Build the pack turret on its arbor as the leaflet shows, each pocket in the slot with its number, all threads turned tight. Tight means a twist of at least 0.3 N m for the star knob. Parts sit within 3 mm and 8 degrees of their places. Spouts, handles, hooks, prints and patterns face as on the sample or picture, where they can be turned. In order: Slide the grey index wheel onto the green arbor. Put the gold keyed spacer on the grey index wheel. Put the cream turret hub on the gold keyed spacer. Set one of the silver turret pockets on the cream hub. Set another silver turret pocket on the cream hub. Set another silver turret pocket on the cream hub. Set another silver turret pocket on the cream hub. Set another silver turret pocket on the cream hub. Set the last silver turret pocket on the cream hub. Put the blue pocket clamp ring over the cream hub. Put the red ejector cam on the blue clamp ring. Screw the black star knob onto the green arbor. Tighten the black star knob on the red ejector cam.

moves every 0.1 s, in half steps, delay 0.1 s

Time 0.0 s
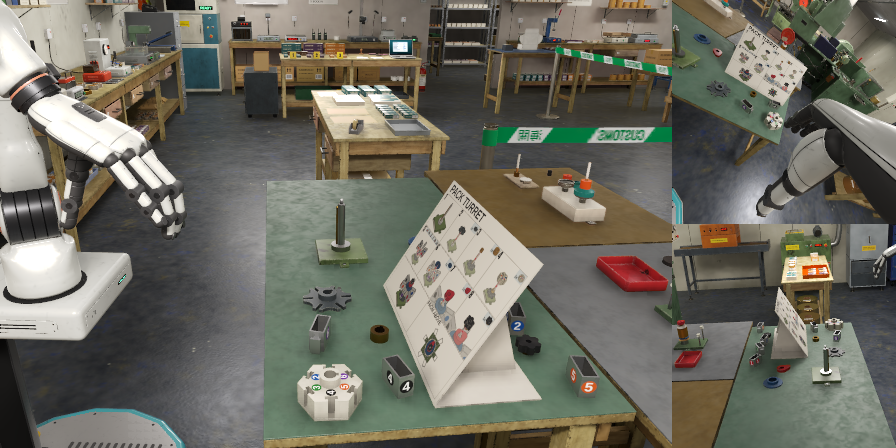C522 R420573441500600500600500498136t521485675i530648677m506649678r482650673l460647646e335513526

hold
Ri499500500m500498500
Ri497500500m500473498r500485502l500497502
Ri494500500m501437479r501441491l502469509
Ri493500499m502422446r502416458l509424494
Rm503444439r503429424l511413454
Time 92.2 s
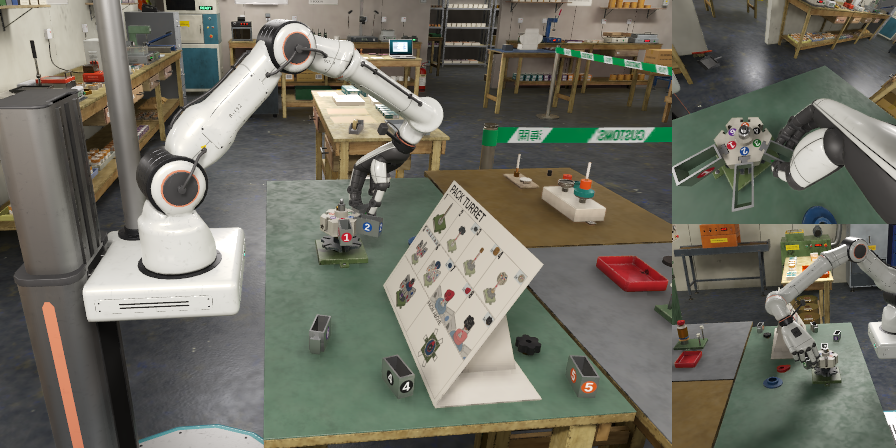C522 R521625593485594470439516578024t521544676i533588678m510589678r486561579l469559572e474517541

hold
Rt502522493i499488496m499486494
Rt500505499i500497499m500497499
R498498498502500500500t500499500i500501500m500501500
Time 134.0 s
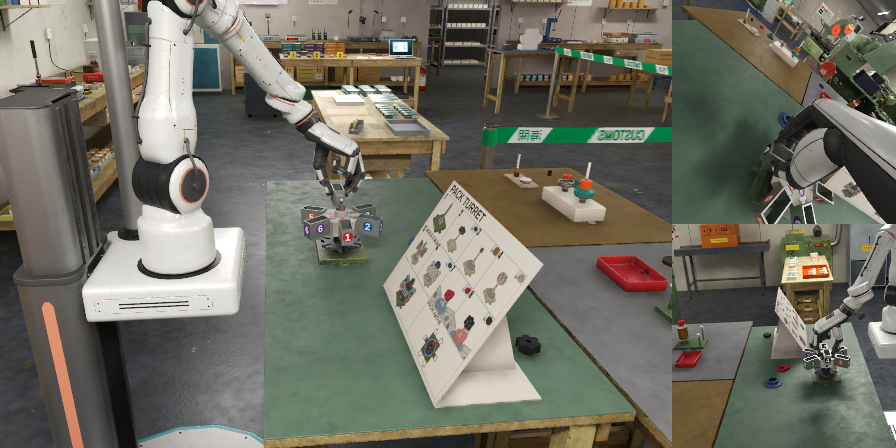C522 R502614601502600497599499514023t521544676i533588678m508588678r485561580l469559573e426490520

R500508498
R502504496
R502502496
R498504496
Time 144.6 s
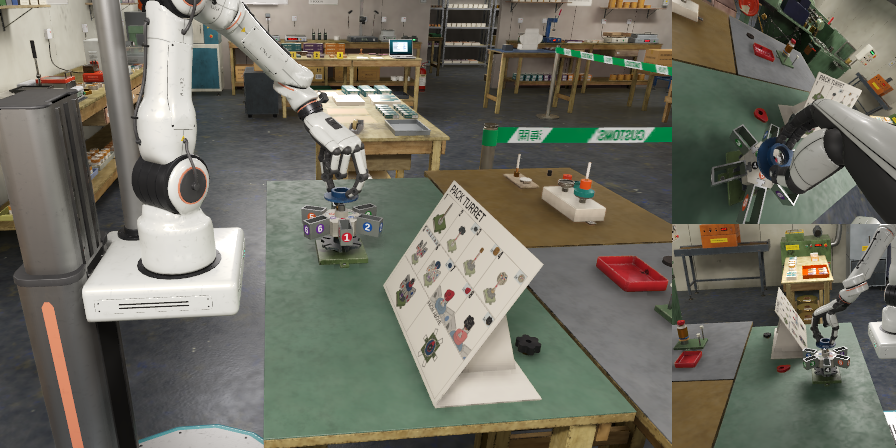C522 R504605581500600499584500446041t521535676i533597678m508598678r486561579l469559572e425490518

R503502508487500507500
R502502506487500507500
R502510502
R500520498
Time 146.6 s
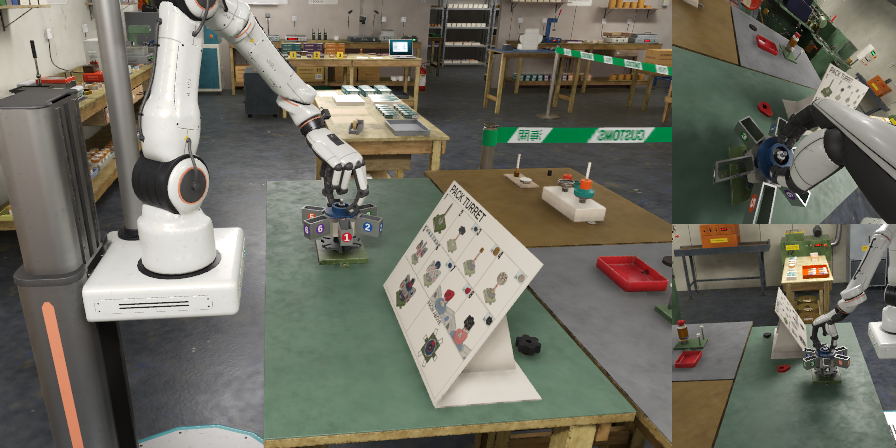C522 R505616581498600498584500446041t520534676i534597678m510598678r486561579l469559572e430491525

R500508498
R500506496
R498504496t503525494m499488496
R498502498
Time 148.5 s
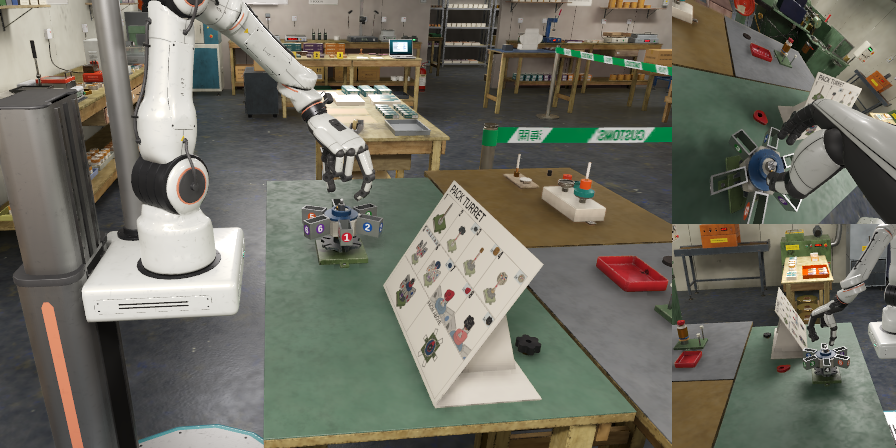C522 R507606580501600501583499444067t521522677i534611678m509611678r486559585l469557577e427490520

R596518477500516502500r500500503l500500502
R600540475500518500500r500500503l500500502
R600552475498518498500l500500502
R600562475498518496500r500499502l501500502
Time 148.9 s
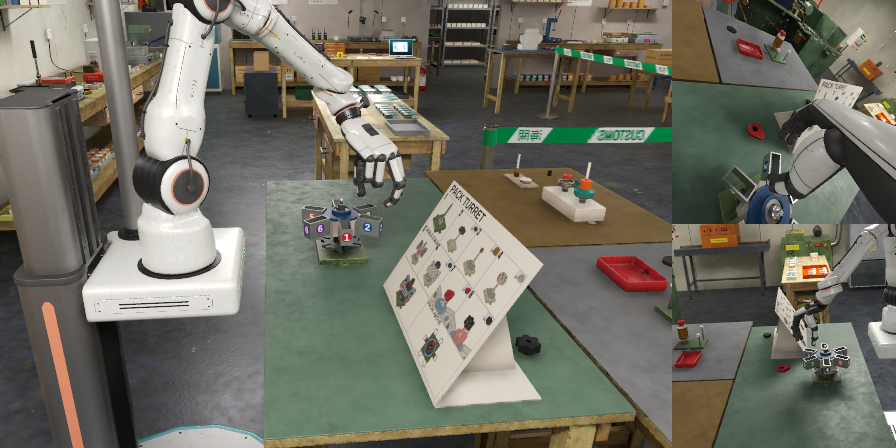C522 R529609575499600501575501434069t521521677i534612678m509612678r486558592l469556581e436493527

R594566476500520496500l501500502
R588572478500520498500
R580576480500516498500l500499502
R561578482500512496500
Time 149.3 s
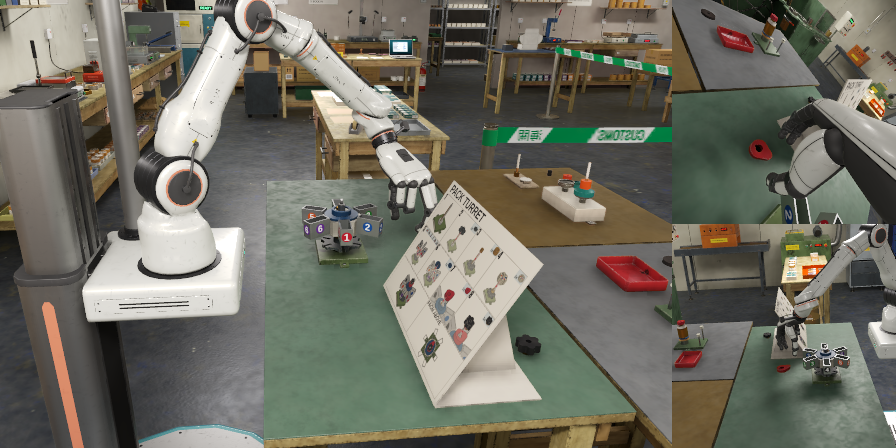C522 R550625571498600500564501424069t521521677i534612678m509612678r486557593l470556583e455502538

R539570489500510496500
R521556493
R506538496500502496500
R498520498
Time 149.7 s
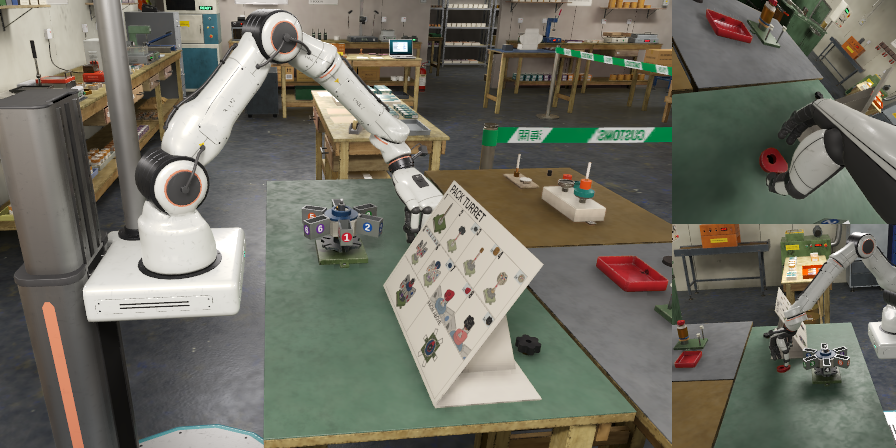C522 R558639569499600500560501420069t521521677i534612678m509612678r486557593l470555585e467512543

R498510500
hold
R498500498
hold
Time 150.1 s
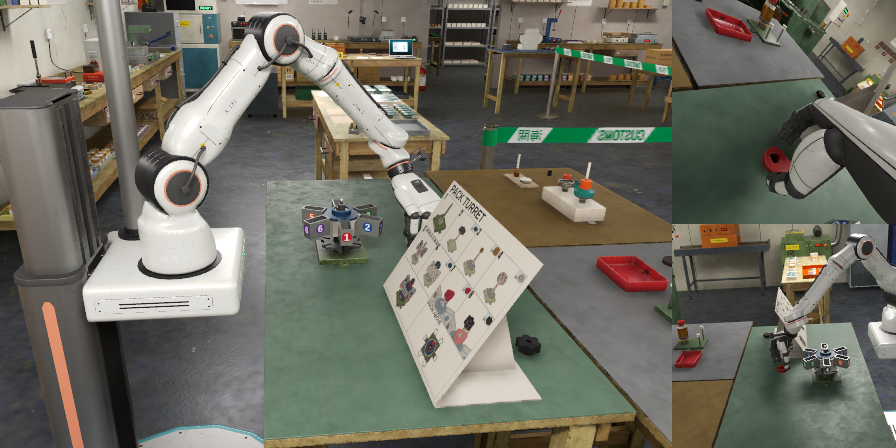C522 R558641569500600500560500420069t521521677i534612678m509612678r486557593l469555585e468513544

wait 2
R498504498t500505500i500495500m500495500
R498510498500502500500
R498516496t500505500i500495500m500494500
R498518498t500504500i500496500m500496500
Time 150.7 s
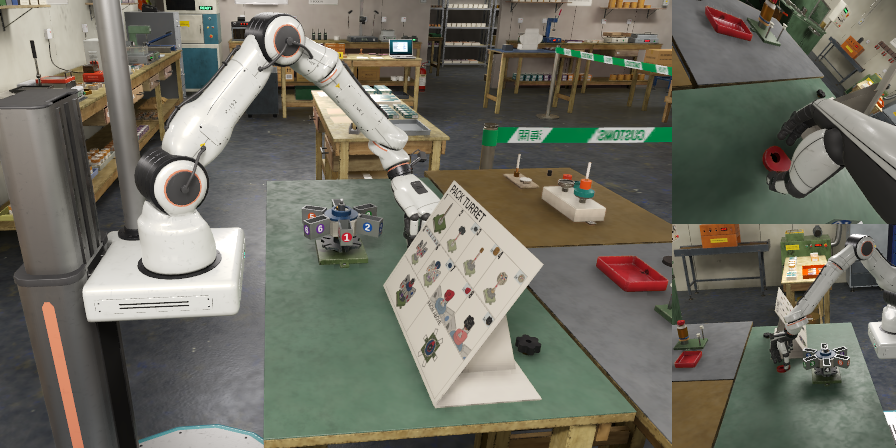C522 R558643569500600500559500419062t521524677i534608678m509608678r486557593l469555585e468514545

R498516498t501505499m500497499l501500499
R498512498t500501500m500499500l501500500
R498510498t500503500i500497500m500497500
R498506498t500499501i499500500m500500501
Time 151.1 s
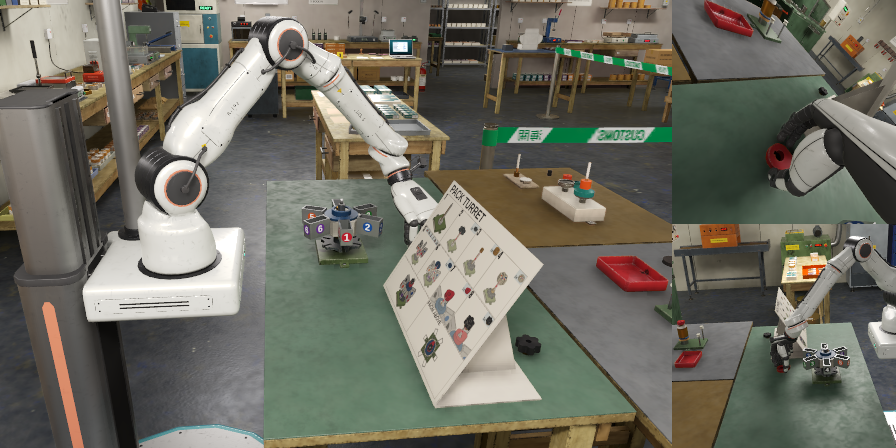C522 R558646569500600500559500419053t522529676i534604678m509604678r486557593l470555584e470515546

R498502498i500501500
Rm500501500
Rt500499500m500502500
hold
Rt500503500i500497500m500497500
R498504498t500505500i500495500m500495500
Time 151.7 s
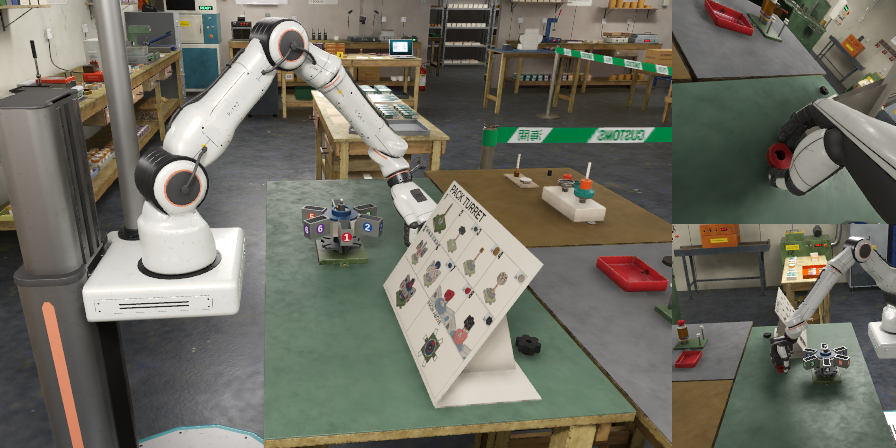C522 R558647569500600500559500419053t521529677i534604678m509604678r486557593l470555584e470516546

Ri500495500
Rt501506500i500494500m500495500
Rt501506500i500494500m500501500
Rt501502500i500494500m500501500
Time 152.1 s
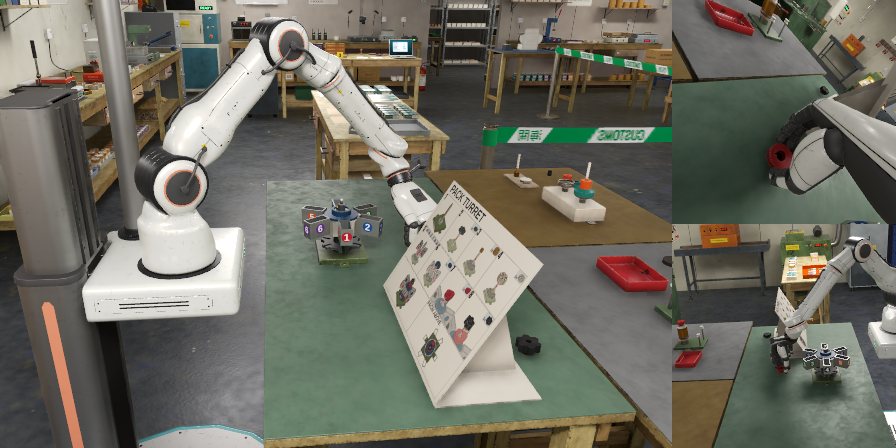C522 R558647569500600500559500419047t520531677i534599678m509599678r486557593l470555584e470516546

Rt501507499i500498499m500497499
Rt502517496i499494498m500492498r500501497l500501497
Rt503526493i498490497m500488496r500500496l501500496
Rt503528493i498488497m500488496r500500496l501501496
Rr500500496l501501496
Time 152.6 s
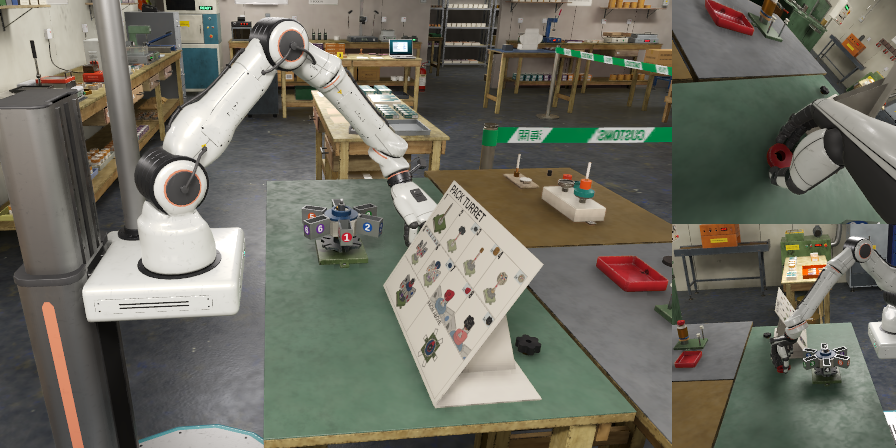C522 R558647569500600501559501419043t521533677i534597678m509598678r486557591l470556582e470516546

Rr500500496l501501496
Rr500501496l500501497
Rr500501496l500501497
R498494496r499501496l500501497
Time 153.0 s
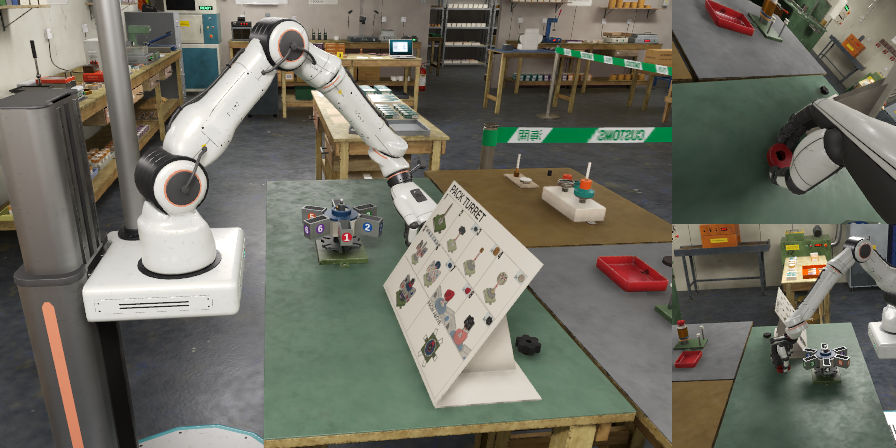C522 R558647569500600500559500419043t521533676i534597678m509598677r487557586l471557577e470516546

R496478496498498500500
R496450498500482500500t502526494r499501497l500501497
R492428499500464500500
R486420499500450500500
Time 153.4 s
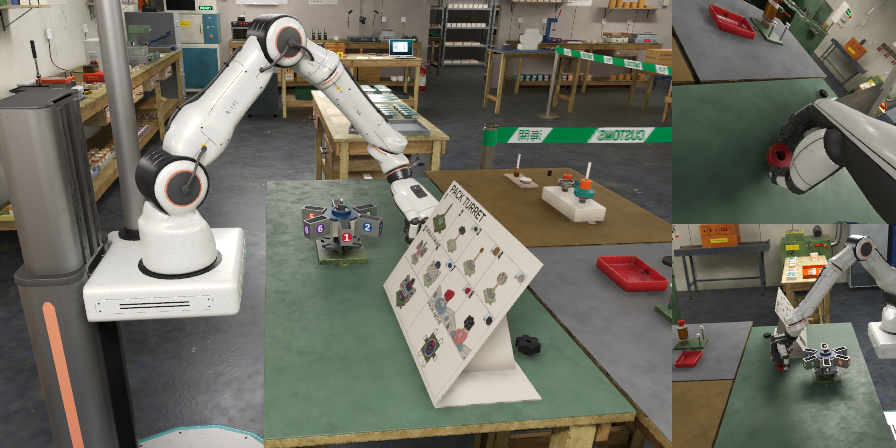C522 R557643569500600500564500423043t521533676i534597678m509598678r486558582l470558574e467513544

R480424503500442500500r500502499l500501499
R476430504500436500500
R470440504500434500500
R464448505502434502500r499502499
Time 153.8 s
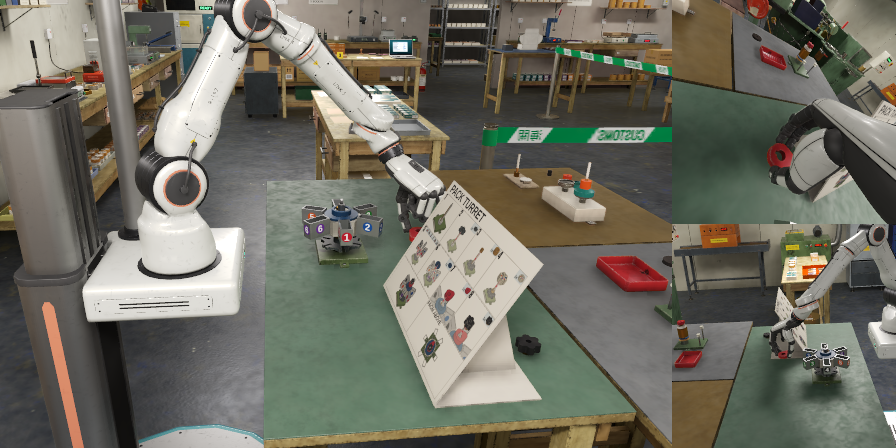C522 R554626570500600499590500457043t521533677i534597678m509598678r486560580l469559572e453500532

R462450505502434502500
R466460506502444500500
R468470504502452500500
R472478504502458502500
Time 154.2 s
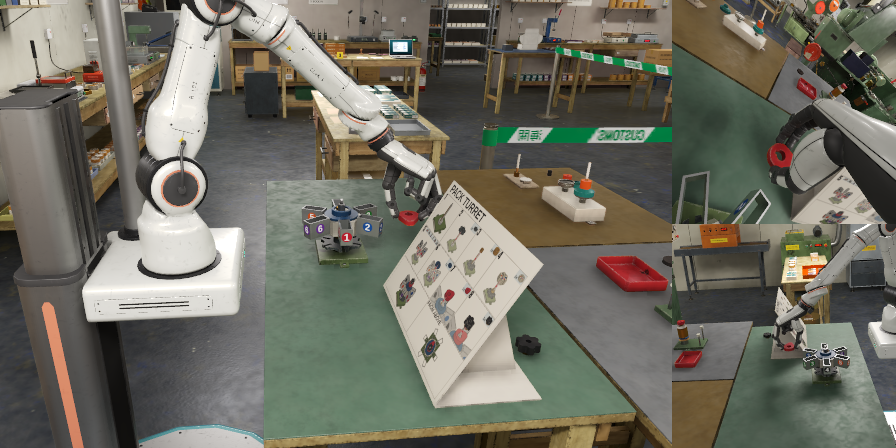C522 R546617571500600499600500504043t521533677i534597678m509598678r485561580l469560572e441493521

R476482502502466502500
R478484504502470502500
R478486504502472502500
R480486503502472502500
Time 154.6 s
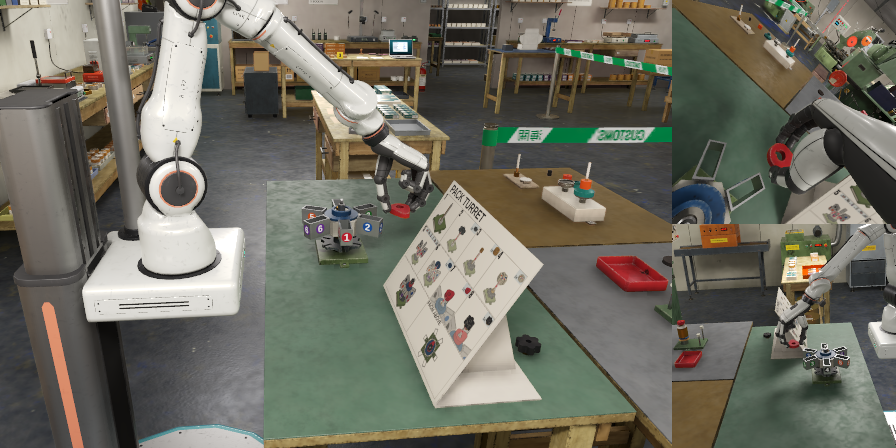C522 R541613572500600499596501530043t521533677i534597678m509598678r485561580l469560572e435491517

R480488503502472502500
R480488505502472502500
R478488504502472502500
R474488506502470502500
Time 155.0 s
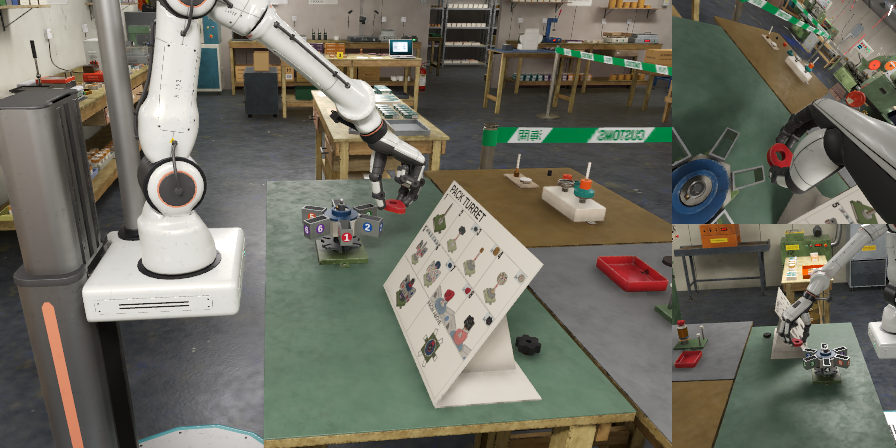C522 R536610573500600498585501552043t521533677i534597678m509598678r485561580l469560572e432490514

R470488506502464502500
R467486508502458502500
R463484509502456502500
R455480511502446502500t501525494
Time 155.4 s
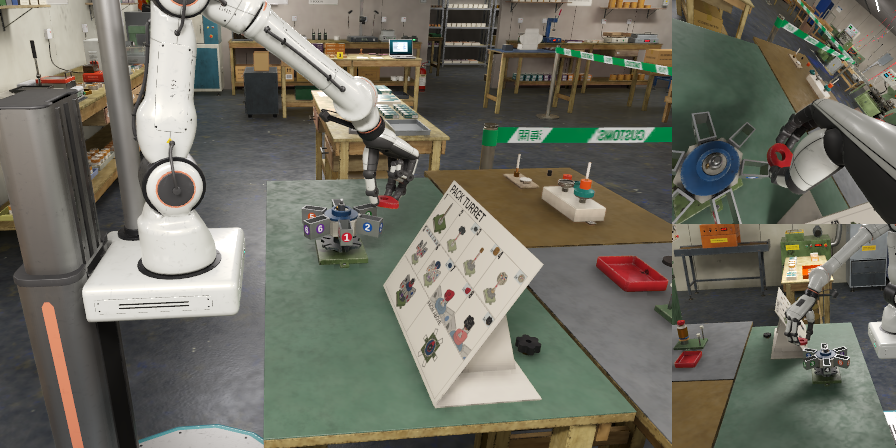C522 R530608574500600498568501573042t521533677i534597678m509598678r485561580l469560572e430490513

R445478514504438504500
R437478516504436504500
R431480515502434504500
R431484515502438504500
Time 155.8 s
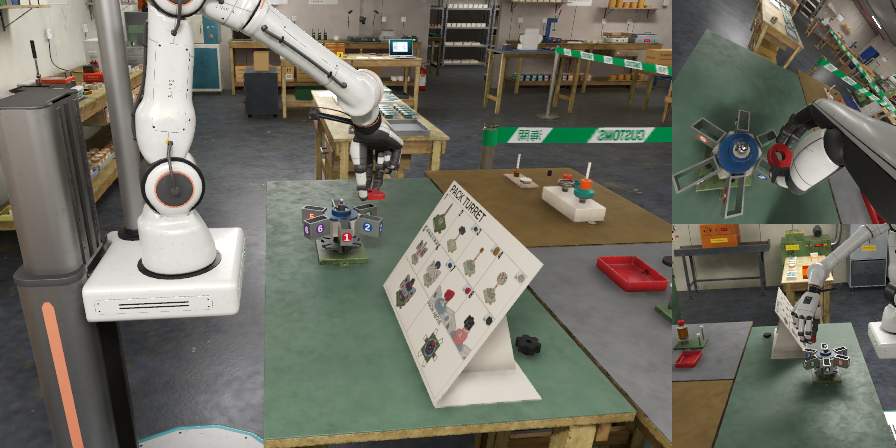C522 R519604577501600498530501595043t521533677i534597678m509598678r485561580l469560572e428490512

R433490515502448506500
R449506510500466506500
R472520506500482506500
R488520503502492506500
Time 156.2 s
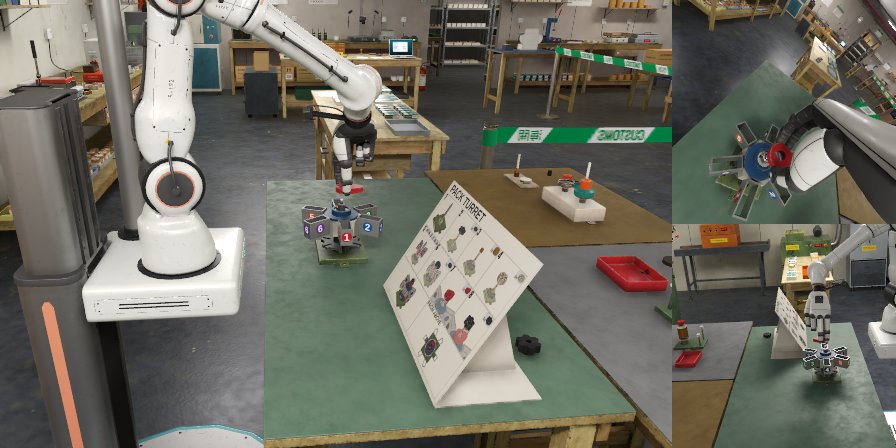C522 R506603580502600498492502600043t521533677i534597678m509598678r485561580l469560572e428490512

R498512500
R500504498
hold
hold
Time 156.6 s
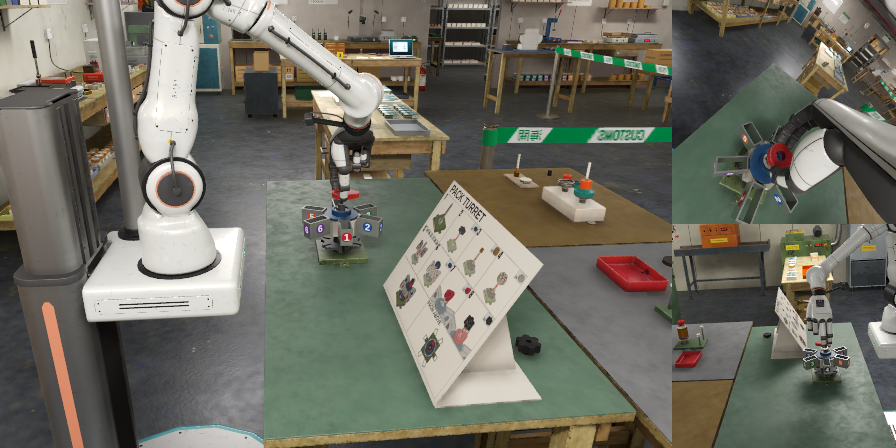C522 R504607581499600499488501599043t521533677i534597678m509598678r485561580l469560572e432490513

hold
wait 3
R496514498500498496500
R496528500502498494500
R496528500
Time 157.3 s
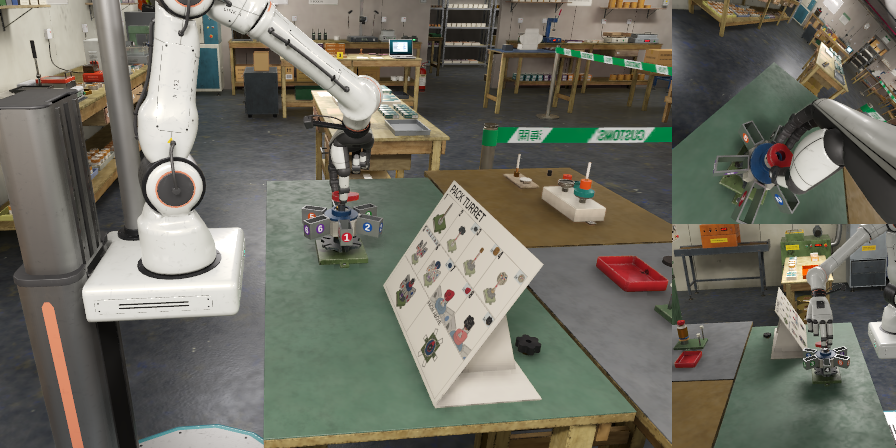C522 R504609581501600499488501599043t521533677i534597678m509598678r485561580l469560572e432490514

R498518498502500496500
R498512498
R498510496
R498508498
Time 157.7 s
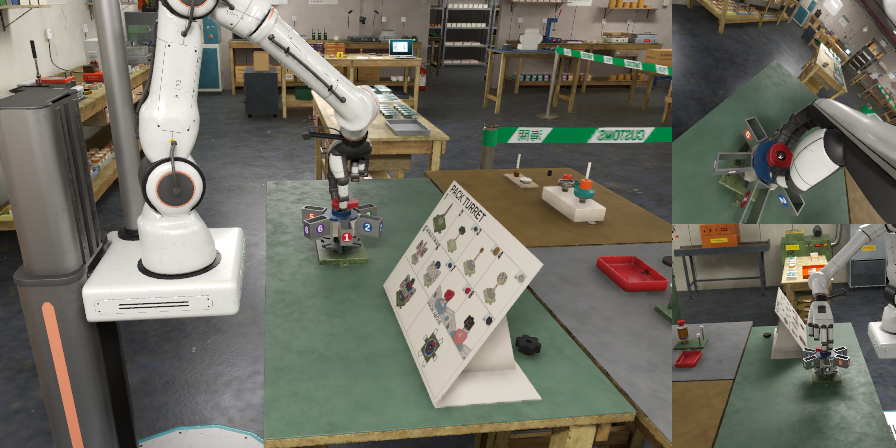C522 R504614581503600500488500599043t521533677i534597678m509598678r485561580l469560572e433491514

R498504498
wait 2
Rt501513498i499494499m500493498
Rt501500500i500499500m500499500
Rt500499500i500501500m500501500
R500496498t500499500i500502500m500502500
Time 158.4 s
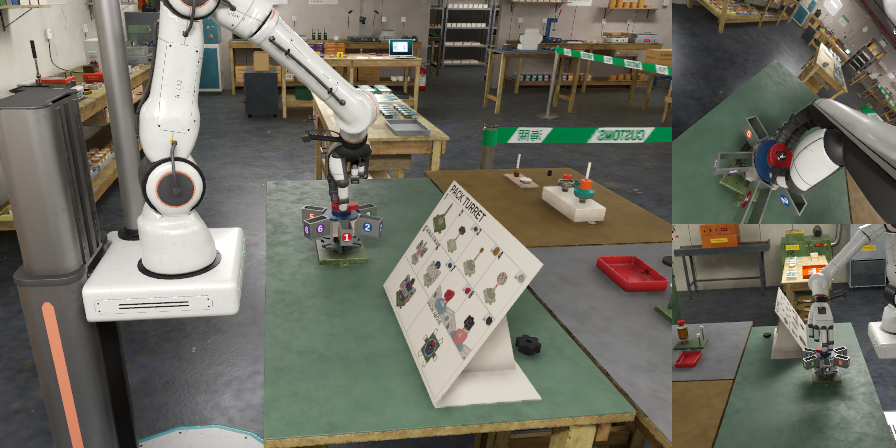C522 R504615581503600501488500599045t521532677i534598678m509599678r485561580l469560572e434491515

R500490498t500499500i500502500m500502500
R502478498t500498500i500503500m500503500
R514460495500506500500t500493500i500508500m500508500r500497504l501497503
R533450490500514500500t501490500i500511500m500511500r501496505l500498504
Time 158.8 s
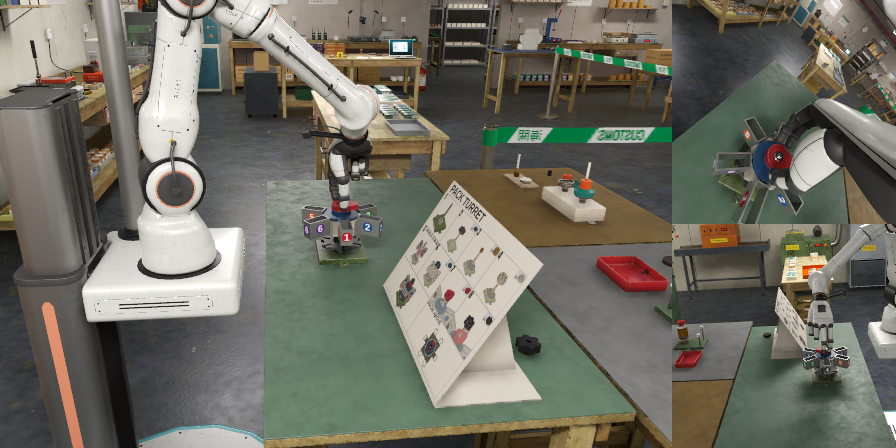C522 R504612581503600500488500599050t521530677i534601678m509602678r485561580l469560572e433490514

R561456484500526500500i500509500r500498509l501497508
R586470480500538500500t501496500r500499506l501499504
R596482477500546500500l502497505
R596488475500550500500r500500503l501499504
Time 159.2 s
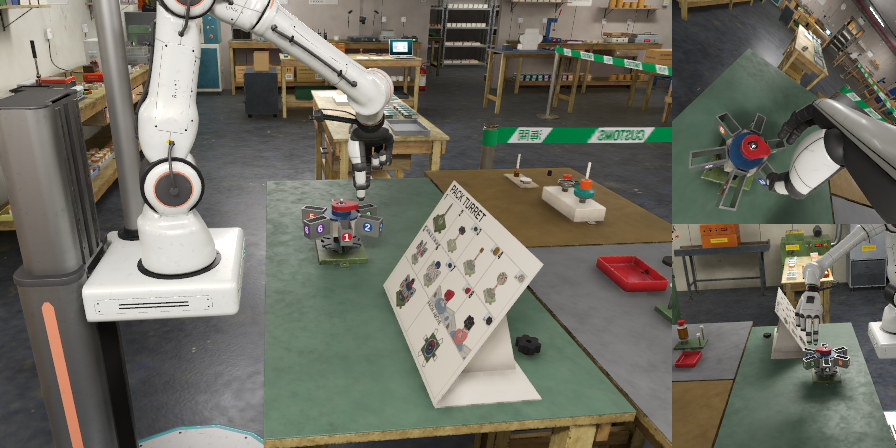C522 R520603577502600500511500599069t521521677i534611678m509612678r486557588l469556579e433490513

R590492474500554498500r500500503l501499503
R588496474498556498500r500500503l500500502
R582498474498556498500r500500503l500501502
R580502472500558496500
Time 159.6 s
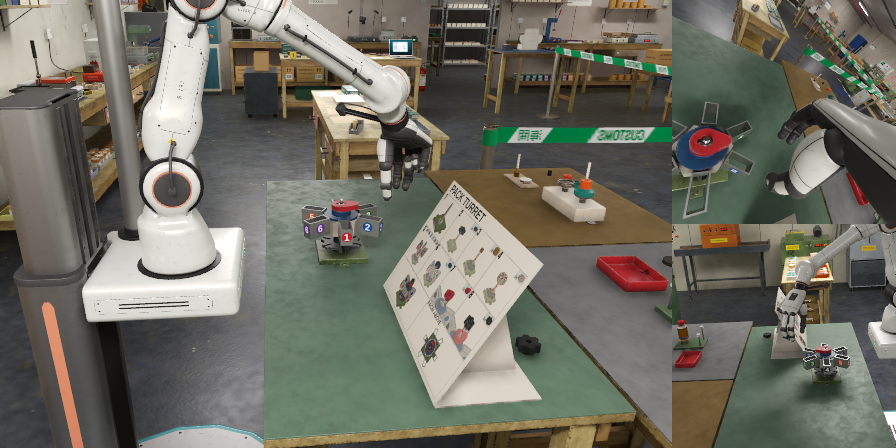C522 R540602572500600499550501586069t522521677i534611678m509612678r486557592l470555583e438491514

R572502471500554494500
R564506472498550496500
R558506474498548496500
R552508476498544496500
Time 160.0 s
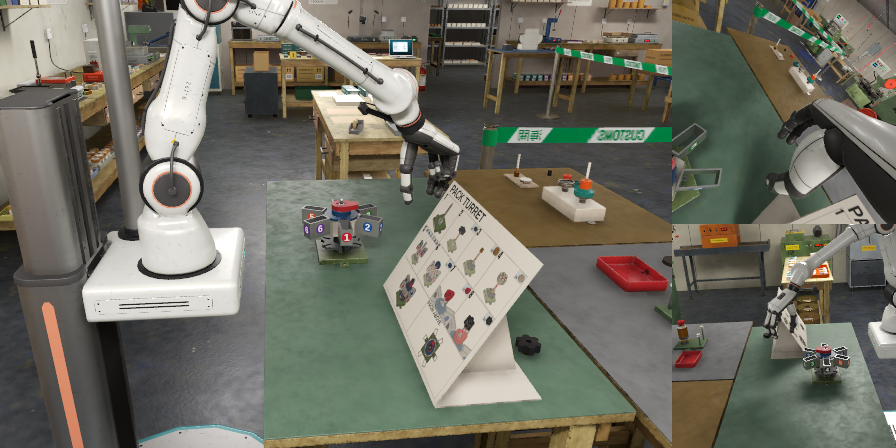C522 R555603566500600499580501560069t522521677i534611678m509612678r486557594l470556585e442493515

R548508477498540496500
R546508477498540498500
R542508475498540498500
R542508473498540498500
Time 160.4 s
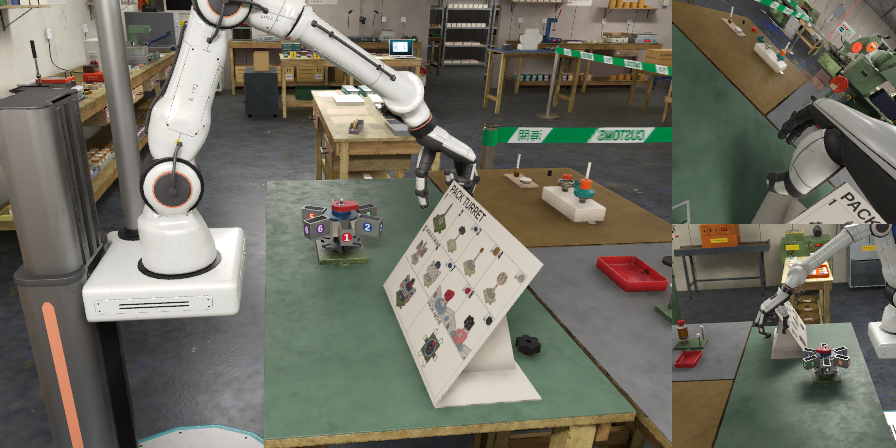C522 R566605561499600499595501532069t522521677i534611678m509612678r486557594l470556585e447494517

R544510471498542498500
R548512467498546498500
R553514464498552496500
R555516458496556498500
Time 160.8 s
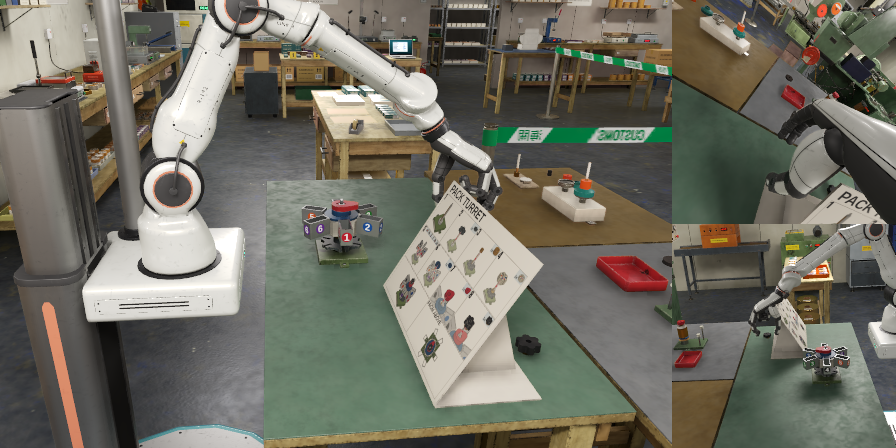C522 R575607555499600499600501503069t522521677i534611678m509612678r486557594l470556585e454497520

R559518452496560498500
R560518450498560498500
R556518450498560498500
R554520446496562498500
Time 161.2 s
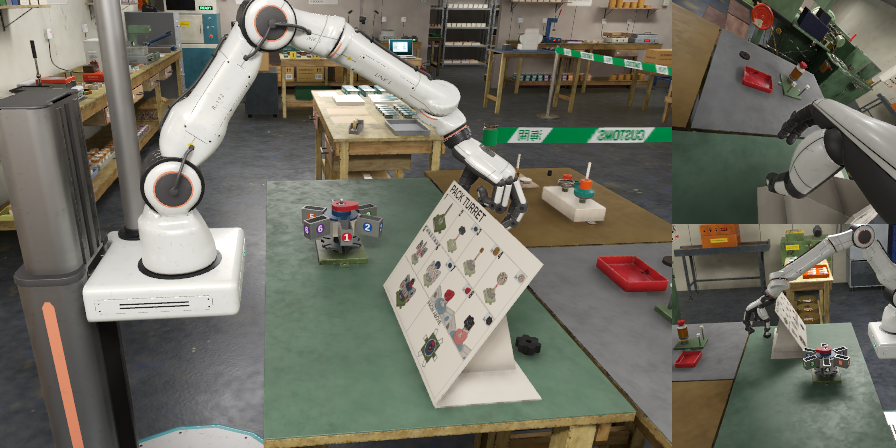C522 R590612544499600500589501455069t522521677i534611678m509612678r486557594l470556585e466504524

R552522441496562498500
R549524435498560500500
R541524429498558500500
R532526422498558498500
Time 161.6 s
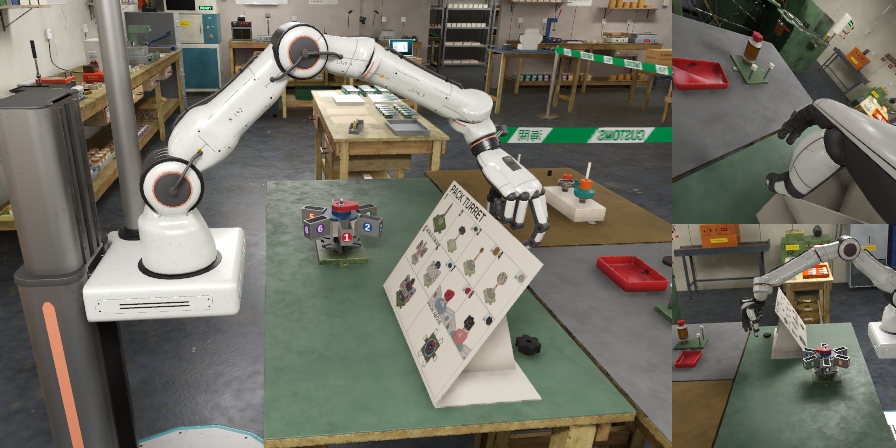C522 R601616531499600500560500420069t522521677i534611678m509612678r486557594l470556585e481517527

R522526417498558498500
R510524412498556500500
R500524408500554500500
R489524403500552500500
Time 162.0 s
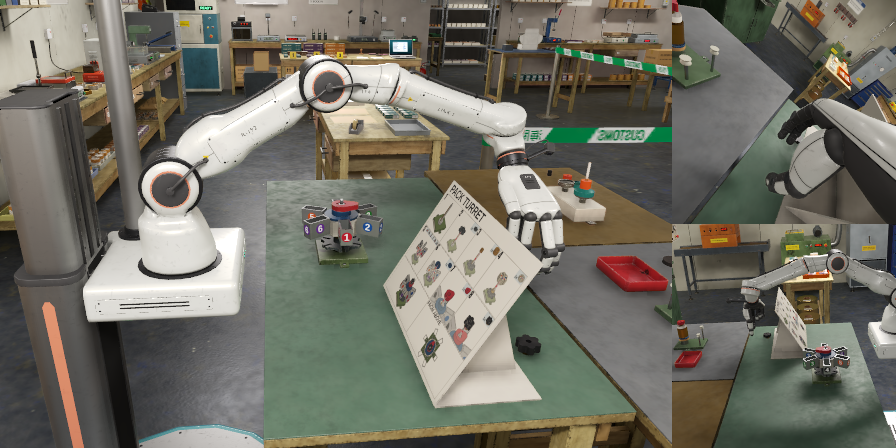C522 R606622512500600500520500402069t522521677i534611678m509612678r486557594l470556585e493532525

R477522402500548500500
R469524398498540500500
R467526395498530502500
R467530399500518502500
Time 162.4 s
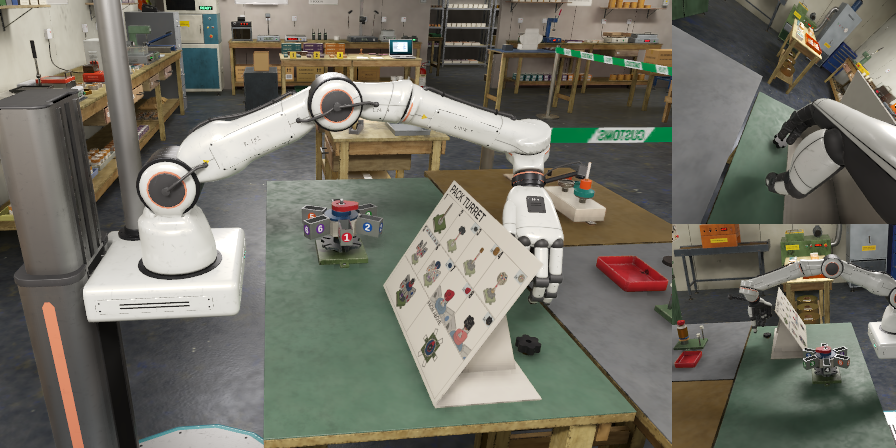C522 R602626494501600500489500401069t522521677i534611678m509612678r486557594l470556585e499540517

R472532414
R478532440498502500500
R488528469
R495522492
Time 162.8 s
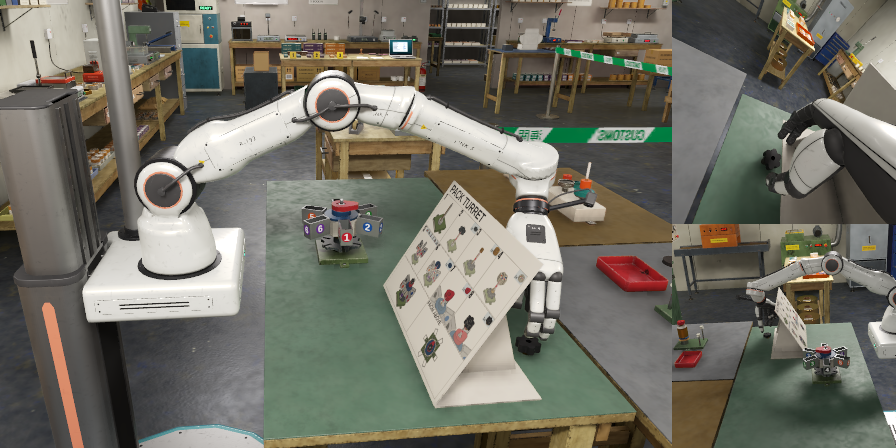C522 R596634474500600500481500402069t522521677i534611678m509612678r486557594l470556585e498538508

R496514498
R498506500
hold
hold
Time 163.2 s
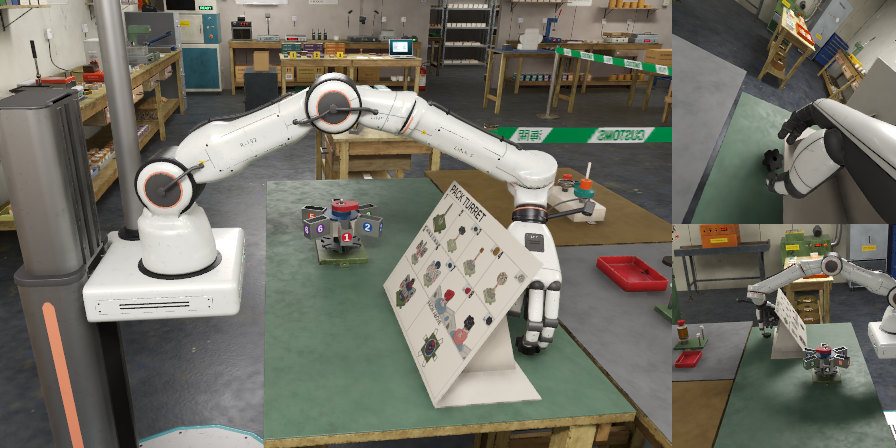C522 R596638473500600500481500402069t522521677i534611678m509612678r486557594l470556585e499539508

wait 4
R498496502
R496496502
hold
hold
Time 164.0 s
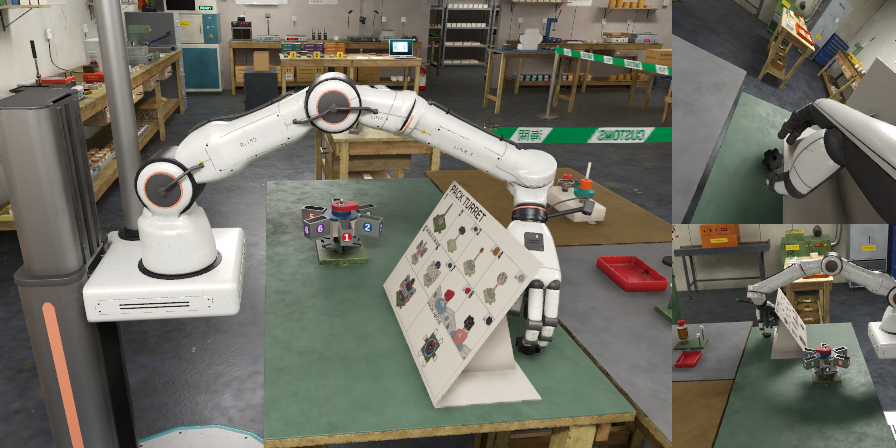C522 R595637474500600499481499402069t522521677i534611678m509612678r486557594l470556585e499539508

R496508500t500501500i500499500m500499500
R494518498502498502500t500505500i500495500m500495500
R496526498
R498528498500500500500t500505500i500495500m500495500
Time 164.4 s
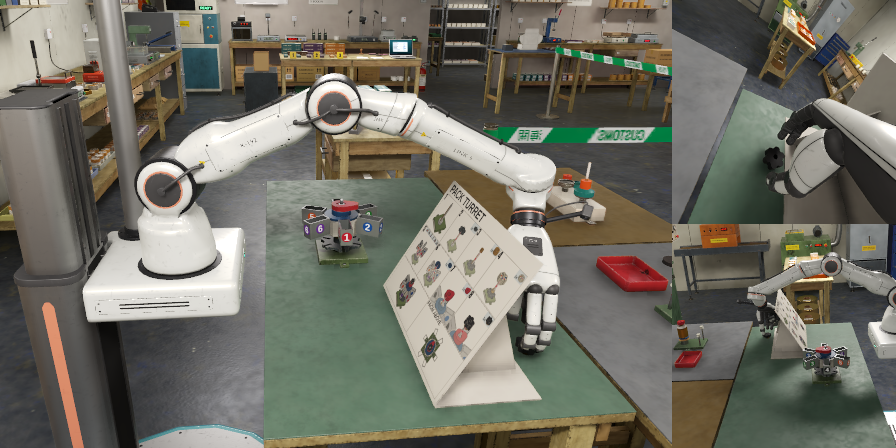C522 R595639474499600500481500402067t522522677i534610678m509611678r486557594l470556585e499539508

R498526500t500505500i500495500m500495500
R496520500
R498512500t500503499
R498506500t500510498i499495499m500495499r500500497l501500497
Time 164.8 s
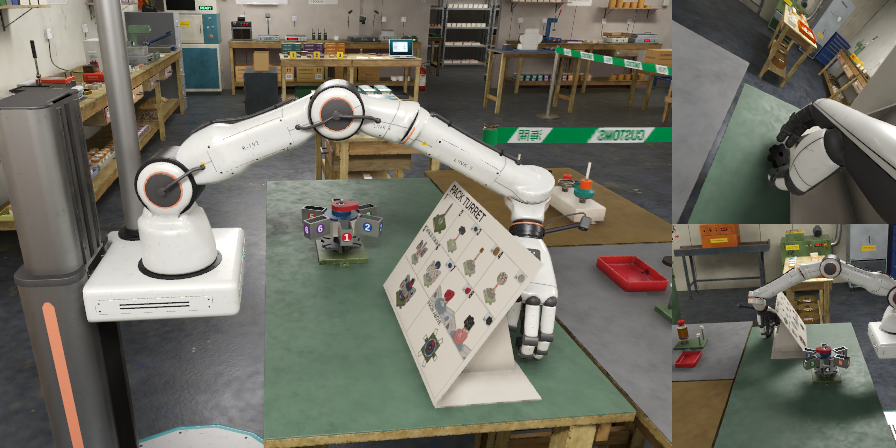C522 R595646473499600500481500402053t522529677i534603678m509604678r486557594l470556585e500542508

R498502500t499501500i499500500m500499500r500499500l501500500
Ri500501500r500500501
Rl500500502
Rt500498500m500501500
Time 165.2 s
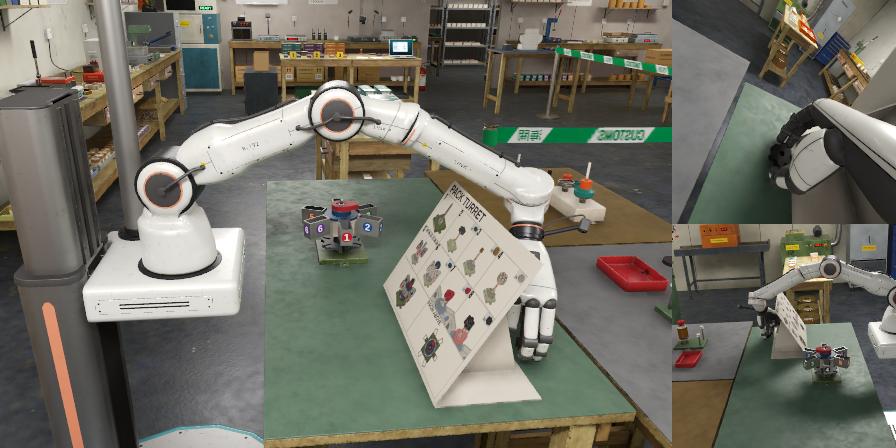C522 R595646473499600500481500402050t521531677i534602678m509602678r486557594l470556584e500542508

Rt500503500i500497500m500497500
Rt500506500i500495500m500495500
R498500500i500495500m500495500
Rt500505500i500495500m500495500
Rt501500500i500495500m500495500
